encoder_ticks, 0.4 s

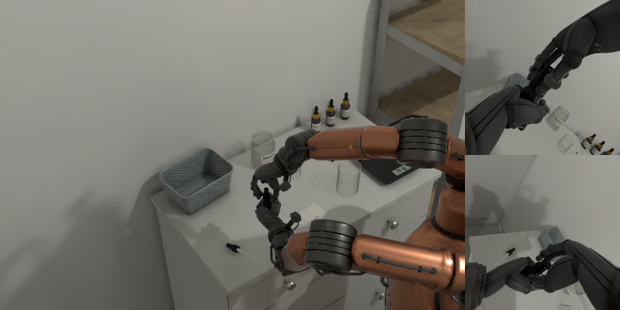R joints -65 64 -78 109 -116 -28 159, 526 -104 1061, -5 5 -100, 95 -32 -7, 27, tips 13 20 105, 20 59 105, 5 60 105, -8 34 55. L joints 1 69 12 99 -62 -56 86, 512 -153 1019, -17 -99 -1, -99 17 0, 0, tips 21 -54 89, 17 -34 56, 2 -30 52, -8 -29 47. Torso joints 182. Camera 318 1041 2218, 19 -73 -66, -98 -21 -5
1303,2774,1163,3286,731,1725,3860,27,13,20,105,20,59,105,5,60,105,-8,34,55,2058,2833,2179,3174,1345,1405,3029,0,21,-54,89,17,-34,56,2,-30,52,-8,-29,47,182

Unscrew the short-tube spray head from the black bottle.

1304,2773,1164,3287,732,1726,3857,14,13,28,105,20,54,105,5,53,105,-8,34,55,2058,2833,2179,3174,1345,1406,3029,0,23,-70,75,17,-35,49,2,-34,48,-8,-32,44,182
